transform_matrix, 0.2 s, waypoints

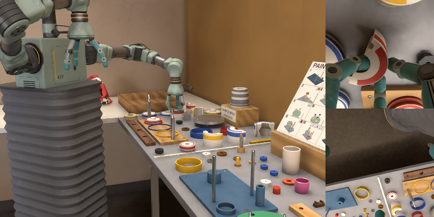R 342 -170 370, 0 0 -100, 0 100 0, 142, tips 0 -82 147, 71 41 147, -71 41 147. L 382 533 58, 0 0 -100, 96 -29 0, 23, tips 0 19 146, 18 -11 147, -16 -9 146. Base. Camera 1186 -1165 473, -45 87 -21, 89 46 -2
right matrix: -1.000 0.000 -0.003 0.342 0.000 1.000 0.000 -0.170 0.003 0.000 -1.000 0.370; gripper: 0.142; thumb: 0.000 -0.082 0.147; index: 0.071 0.041 0.147; middle: -0.071 0.041 0.147
left matrix: 0.287 0.958 -0.001 0.382 0.958 -0.287 0.000 0.533 0.000 -0.001 -1.000 0.058; gripper: 0.023; thumb: 0.000 0.019 0.146; index: 0.018 -0.011 0.147; middle: -0.016 -0.009 0.146
base: 0.000 0.000 0.000

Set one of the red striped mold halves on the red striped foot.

right matrix: -1.000 0.000 -0.002 0.341 0.000 1.000 0.001 -0.170 0.002 0.001 -1.000 0.370
left matrix: 0.276 0.961 0.002 0.382 0.961 -0.276 0.000 0.533 0.000 0.002 -1.000 0.058; gripper: 0.008; thumb: 0.000 0.011 0.143; index: 0.005 -0.003 0.140; middle: -0.005 -0.005 0.141
base: -0.001 0.000 0.000
